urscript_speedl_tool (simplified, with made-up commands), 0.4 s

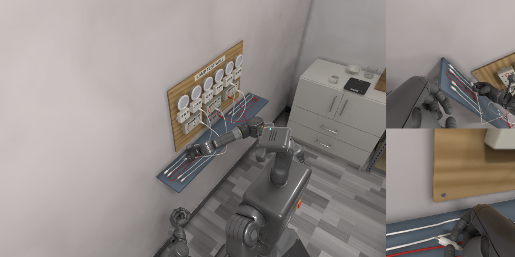R -95 1226 1047, -42 89 -17, -25 6 97, 0, tips 19 38 106, 18 58 108, 7 46 63, -10 43 56, -22 41 51. L -90 1132 657, 58 5 81, 78 -32 -53, 0, tips 17 -37 106, 19 -57 108, 6 -43 74, -10 -40 66, -22 -39 59. Base. Camera 2149, -3 68 73, 100 5 0

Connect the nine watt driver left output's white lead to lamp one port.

right: speedl(in_tool([0.043, -0.013, -0.222, 0.30, 0.30, 0.85]), a=5)
right: rq_move(255)
right: set_thumb([0.000, 0.000, 0.000])
right: set_index([0.000, 0.000, 0.000])
right: set_middle([0.000, 0.000, 0.000])
right: set_ring([0.000, 0.000, 0.000])
right: set_little([0.000, 0.000, 0.000])
left: speedl(in_tool([0.000, 0.000, 0.000, 0.00, 0.00, 0.00]), a=5)
left: rq_move(255)
left: set_thumb([0.000, 0.000, 0.000])
left: set_index([0.000, 0.000, 0.000])
left: set_middle([0.000, 0.000, 0.000])
left: set_ring([0.000, 0.000, 0.000])
left: set_little([0.000, 0.000, 0.000])
set_base([0.000, 0.000, 0.000])
